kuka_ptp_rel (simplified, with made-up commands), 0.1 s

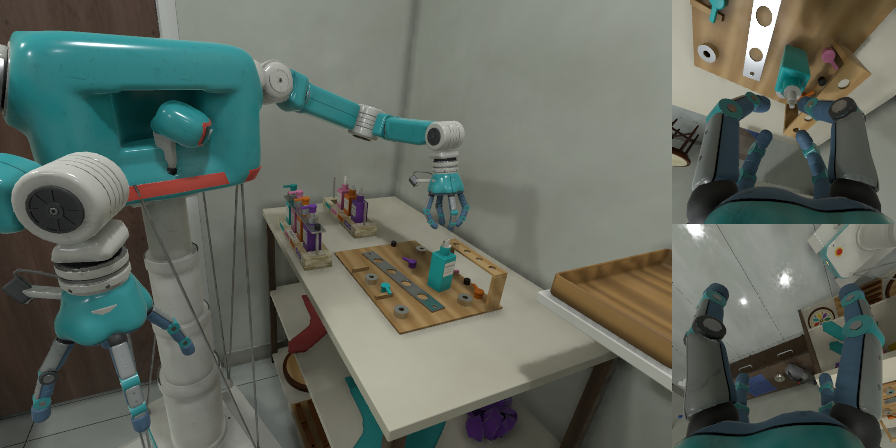R joints 68 46 -69 92 -100 86 148, 485 -202 214, 0 0 -100, 0 100 0, 126, tips 0 -73 123, 72 0 123, 0 72 123, -72 0 123. L joints 11 69 -9 95 70 -81 -26, 428 535 196, 23 -4 -97, -78 60 -20, 42, tips 0 28 123, 27 0 123, 0 -28 123, -28 0 123. Torso joints 581. Base. Camera 867 -232 542, -68 62 -40, 66 75 4

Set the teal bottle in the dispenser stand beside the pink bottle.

L: PTP_REL {A1 1.27, A2 -0.69, A3 -0.36, A4 -1.14, A5 -0.59, A6 -1.82, A7 6.42}
